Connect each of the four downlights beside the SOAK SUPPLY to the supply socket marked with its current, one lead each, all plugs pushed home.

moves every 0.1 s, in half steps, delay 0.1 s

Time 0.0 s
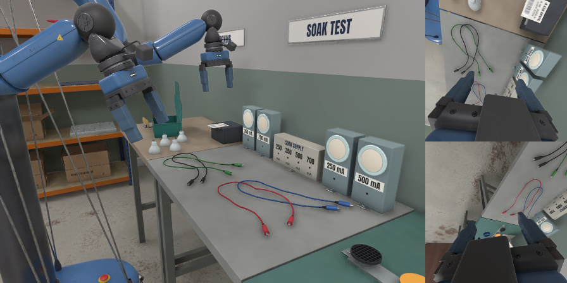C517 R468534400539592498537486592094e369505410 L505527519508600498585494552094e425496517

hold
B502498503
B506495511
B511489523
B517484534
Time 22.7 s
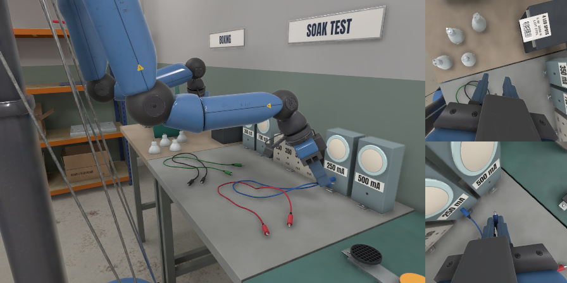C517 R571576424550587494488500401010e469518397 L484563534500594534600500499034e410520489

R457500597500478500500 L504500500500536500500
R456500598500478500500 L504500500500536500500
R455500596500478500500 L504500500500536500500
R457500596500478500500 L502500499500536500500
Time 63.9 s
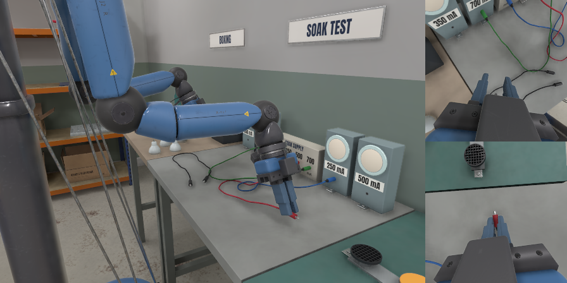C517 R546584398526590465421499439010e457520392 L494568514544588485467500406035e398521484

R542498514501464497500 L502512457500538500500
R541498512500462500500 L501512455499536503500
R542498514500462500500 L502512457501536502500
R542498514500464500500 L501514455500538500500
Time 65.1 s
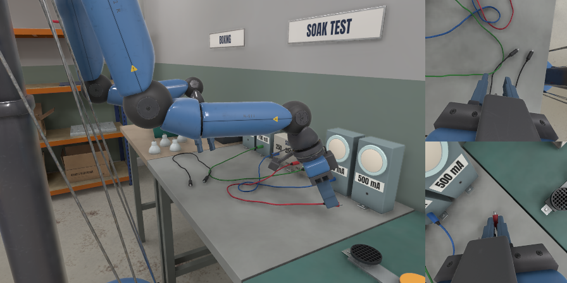C517 R573583407543590497493499400010e471518394 L494577485517589458407500463035e408520488

R538498515502462499500 L500512458500536500500
R536500516500464500500 L499512461502536499500
R537500518500464500500 L499512461502538499500
R535498519500464500500 L498514459500538500500
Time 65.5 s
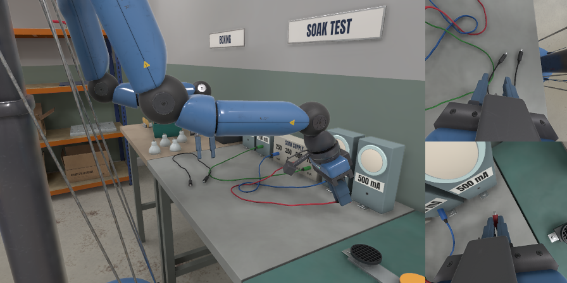C517 R581583410543590508518500402010e478516394 L494579477506590457401500487035e412520488

R533500518500466500500 L499512461500536500500
R527500516499474498500 L497512461500536500500
R524500513500486500500 L499510465500534500500
R515500508500494500500 L500508471500526500500
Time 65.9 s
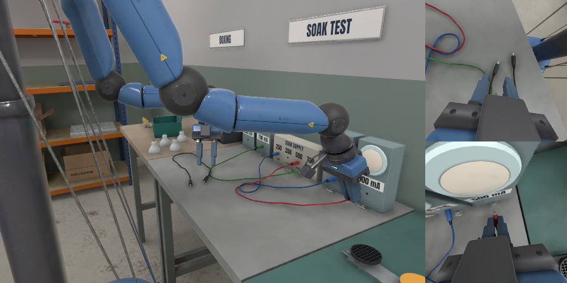C517 R588583414540590518541500409010e487512394 L494583468493590457401500515035e419518487

L500506480502518499500
R501498502500498500500 L499502489502510499500
R500498500
L500500500
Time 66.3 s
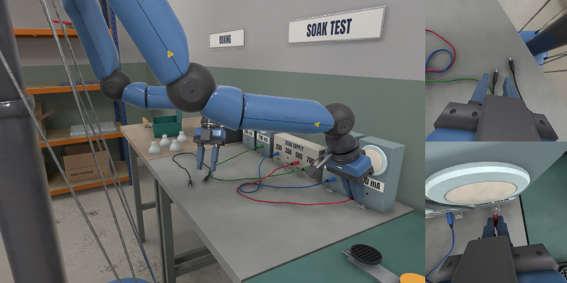C517 R590583415539590519544500410010e490511395 L494584464487590459405500530035e422518486

hold
hold
hold
R505500502
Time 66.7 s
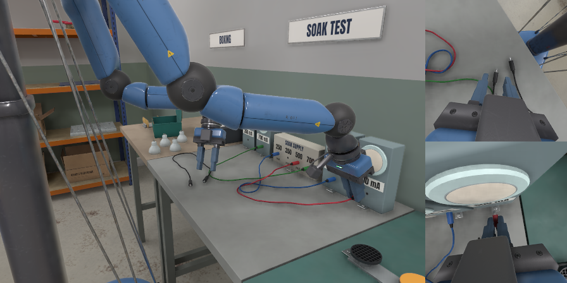C517 R590584415539590519544500410010e490511395 L494584464487590459405500530035e422518486

R511500504
R511500506
R510498506
R510498506
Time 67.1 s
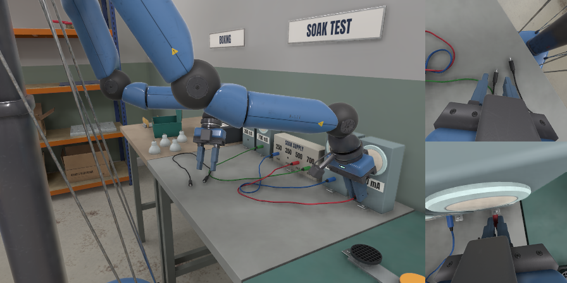C517 R592584416539590519544500410010e493509395 L494584464487590459405500530035e422518486

R511498504
R511498506501500497500
R517496508
R525492510502500495500
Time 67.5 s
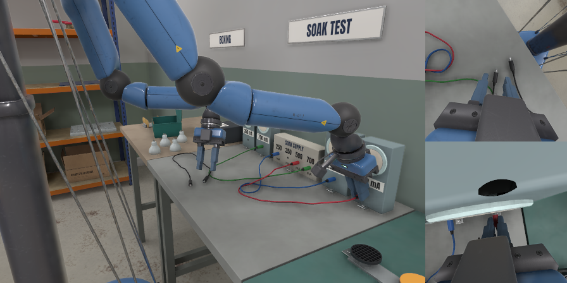C517 R594584416539590519544500410010e495508396 L493584464487590459405500530035e422518486

R535490512503500492500
R540488514505500491500
R544486514506502489500
R548484517505502487500
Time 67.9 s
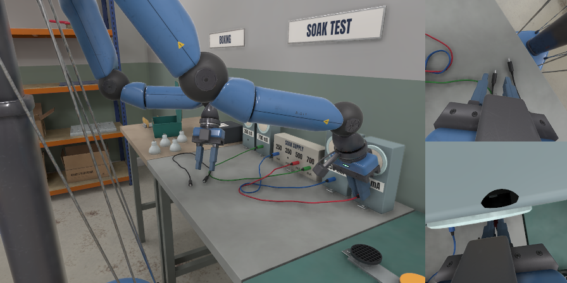C517 R594583417538590520545501411010e497506396 L493584463488591459405500530035e422518486

R551482518506502484500
R550482516
R545482516504500485500
hold
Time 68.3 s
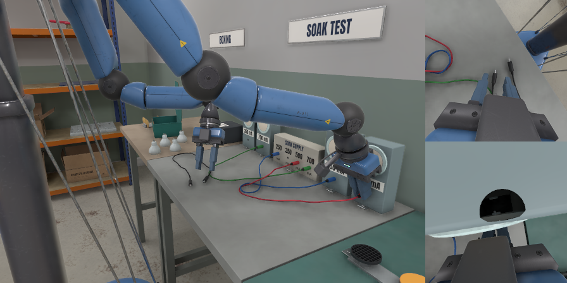C517 R595583417538590520544501410010e499506396 L493584463488591459405500530035e422518486

hold
R534486511503500488500
R523492507502500490500
R513496505500500496500
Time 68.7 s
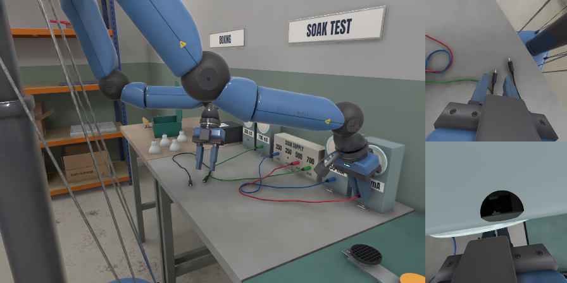C517 R595583417539590520544501410010e498506396 L493584464487590459405500530035e422518486

R504498503
R501500502499500498500
R499502503
R499502503
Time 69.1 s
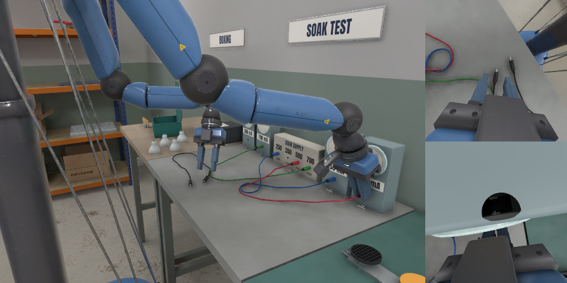C517 R595583417539590519544500410010e497507396 L494584464487590459405500530035e422518486

hold
hold
R498502501500500500525 L499518498500502500490
L496536497498504501500
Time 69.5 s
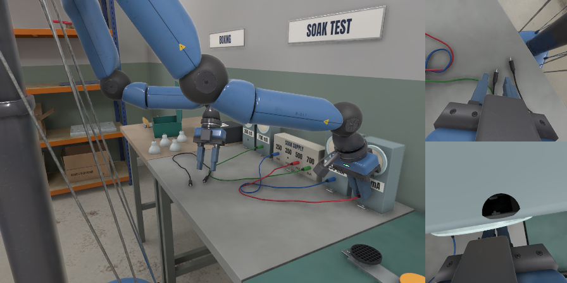C517 R595584417539590519544500410010e496507396 L494584464487590459405500530035e422518486

L496536495
L498524496
L499512498
L500504500
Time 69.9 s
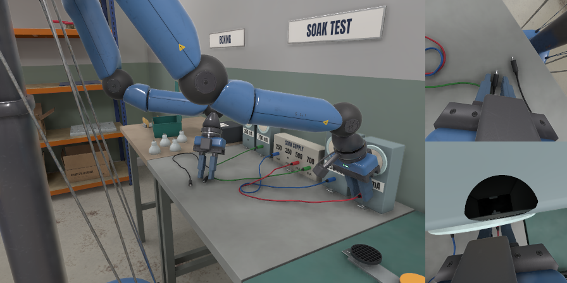C517 R595584417539590519544500410035e496507396 L493591463486590459405500532025e424517486

hold
hold
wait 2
L500500500502500499475
hold
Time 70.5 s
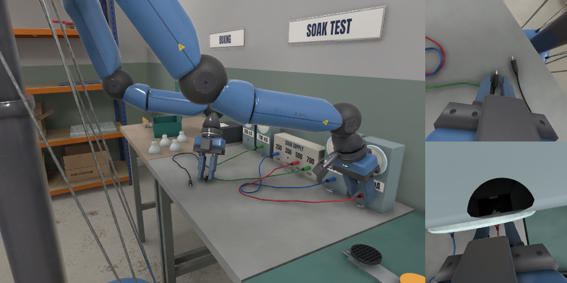C517 R595584417539590519544500410035e496507396 L493591463486590459405500532025e424517486

L500500500500500500500
hold
hold
hold
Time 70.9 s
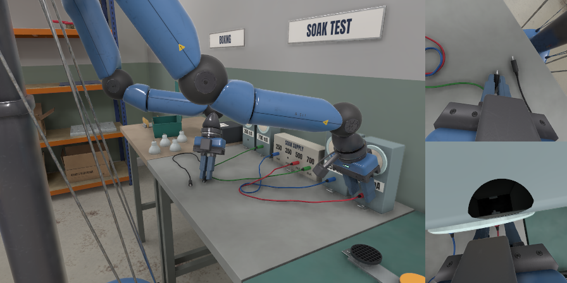C517 R595584417539590519544500410035e496507396 L493591463486590459405500532011e424517486

R495488498 L500490500500498500500
R486466493501504502500 L500474500500492500500
R469458495501514502500 L501460502500482500500
R449462504498526501500 L503454505500472500500
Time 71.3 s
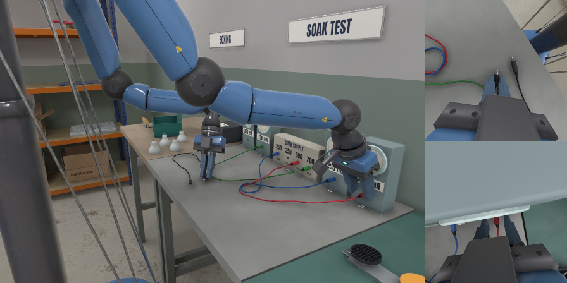C517 R593579416539590518542500409035e490510395 L494588463488590459404500527011e421518486

R433478516499534503500 L508458516500466500500
R428494525499536503500 L511468528500464500500
R427504528499538503500 L518478538498464501500
R427506528499538503500 L520488543498462501500
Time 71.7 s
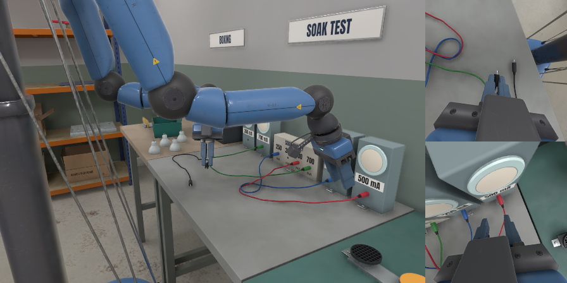C517 R578575420541591507518500402035e475516397 L495580467499590457400500502011e417519487

R425506529500536504500 L519496544500462500500
R425506529502536504500 L517498545502464499500
R425506529501538502500 L518496547502464499500
R423506529499538503500 L518498547500462500500
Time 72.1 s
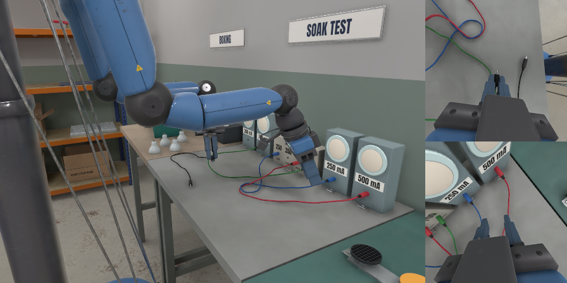C517 R564577426540592497493500400035e467519397 L499578476510590458403500477011e415519488

R423504529502536504500 L518498547500462500500
R425504529502536504500 L519498549500464500500
R425506529502538504500 L519498549500464500500
R425506529502538504500 L518498547500464500500
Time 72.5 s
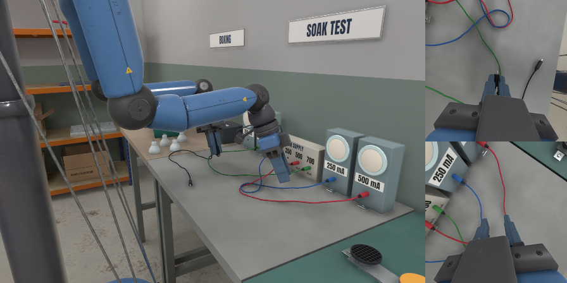C517 R547578432536592487466500406035e459520396 L503578487521590462413500451011e414519489

R423506529502536504500 L518498547502464499500
R424506531502536504500 L517498550502462499500
R423506529502538504500 L517498550500462500500
R423506529504538503500 L517498550500464500500
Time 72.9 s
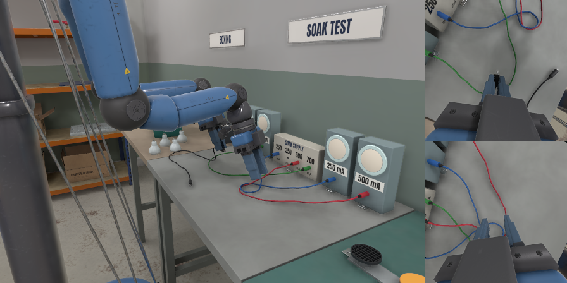C517 R531579439529593478441500419035e456520396 L507578497531590470430500428011e413519490

R423506529504536503500 L517498550500464500500
R423506529504536503500 L517498550500462500500
R422508532504538503500 L516496548502462499500
R422508532504538503500 L516496548503464501500
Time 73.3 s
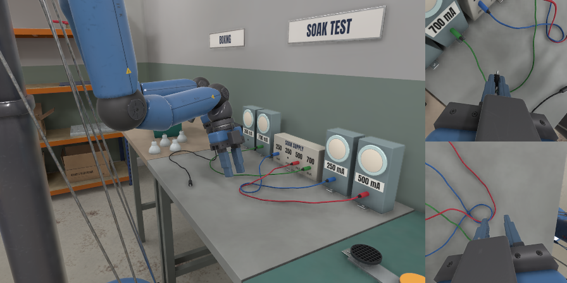C517 R514580446521594473421500439035e454520397 L511577508538590479453499412011e414519491

R424508531504538503500 L517496550500464500500
R424510531504536503500 L517498550500462500500
R425510533504536503500 L515498550500462500500
R426508530504536503500 L515498550500464500500
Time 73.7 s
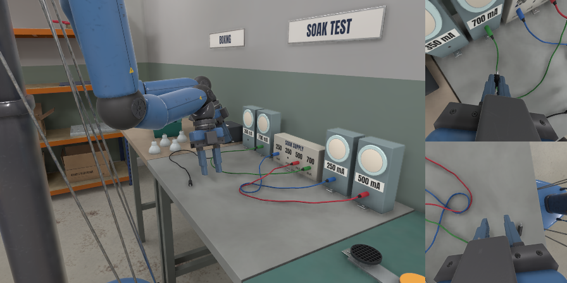C517 R495582453511595470406500467035e454520399 L515577520543590492483500401011e417518493

R436506528504532503500 L515500550500464500500
R450506521503524501500 L516502548502462499500
R469504514503516501500 L519506544502462499500
R487502506 L524512542500464500500
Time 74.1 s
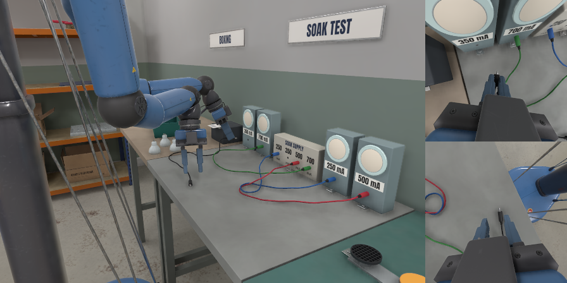C517 R482584459504595471401500487035e453520401 L519577531544590505512500401011e422517495

R498500501 L527518534501464502500
L527524525501464502500
L526524519500472500500
L525516515500482500500
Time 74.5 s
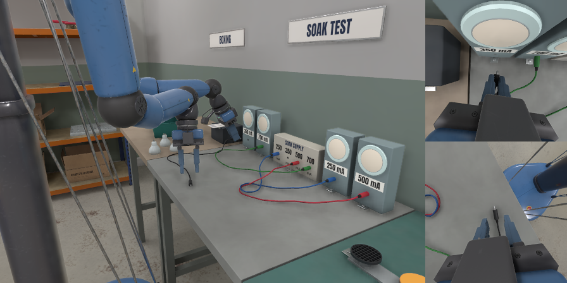C517 R481584459503596471401500489035e453520401 L525582538540590516538500407011e430514498

L518508509500490500500
L509502505
L504500503502498499500
hold
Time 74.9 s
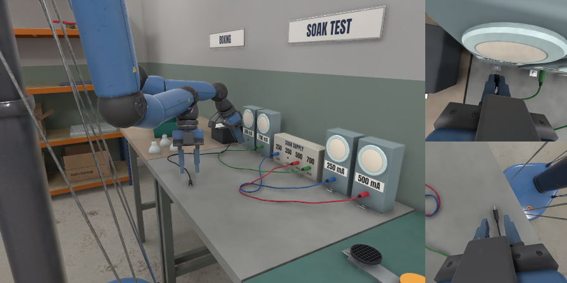C517 R481584459503596471401500489035e453520401 L528584540539590519544500410011e433513499

L499500498500500500500
hold
hold
L504498505502500495500
L510498506503500492500
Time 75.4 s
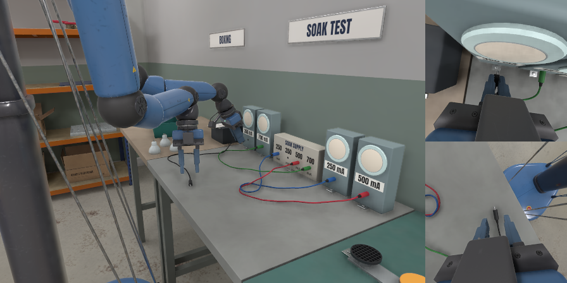C517 R481584459503596471401500489035e453520401 L528584540539590519544500410011e433513499

L510498506
L511498506
L511500506
L511500506
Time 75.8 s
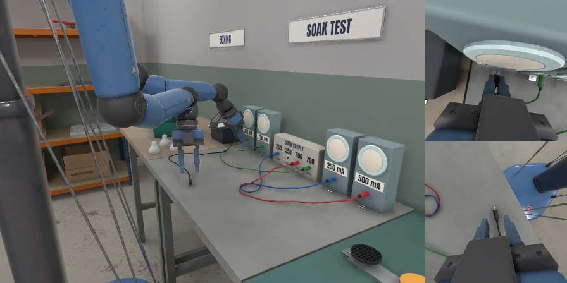C517 R481584459503596471401500489035e453520401 L531583542542588520544500410011e434512500

L512496507502500499500
L515494508501500497500
L523492511502500495500
L531490514504500494500
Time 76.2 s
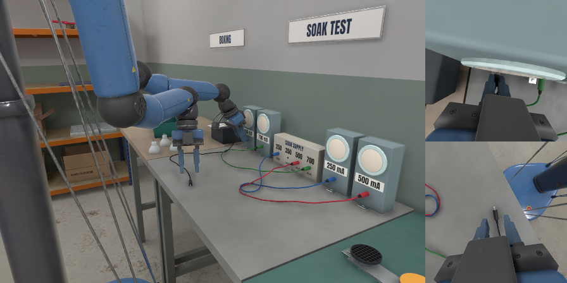C517 R481584459503596471401500489035e453520401 L532584543541589520544500410011e437511501

L536488516505500491500
R504502503498500501500 L542484520506500489500
R505502502 L546482523507500486500
L549480524
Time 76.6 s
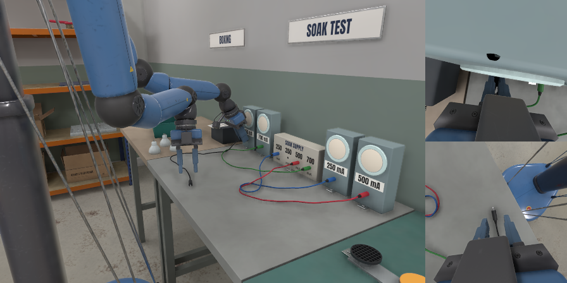C517 R480584459503596471401500489035e453520401 L533584543541589520544500410011e439510502

L543480522507500486500
hold
hold
L532484516506500489500
L522490509503500492500
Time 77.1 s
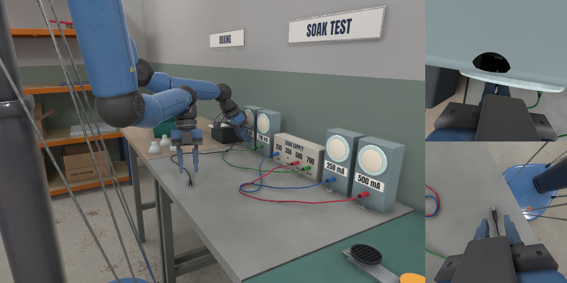C517 R481584459503596471401500489035e453520401 L533584543542589520544500410011e439510502

L513494505502500495500
L505496502501500497500
L502498499502502499500
L499500498
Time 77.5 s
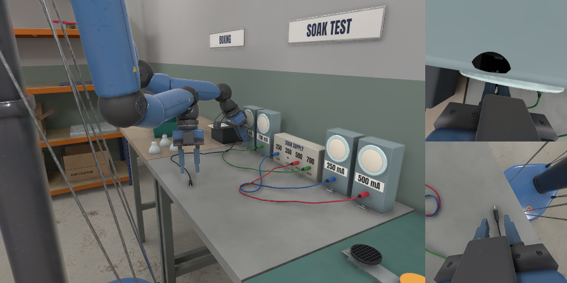C517 R482584459503596471401500489035e453520401 L533584543542589520545500410011e438510501

L499500498500500500500
hold
hold
hold
R500520496500500500490 L499500498500500500524
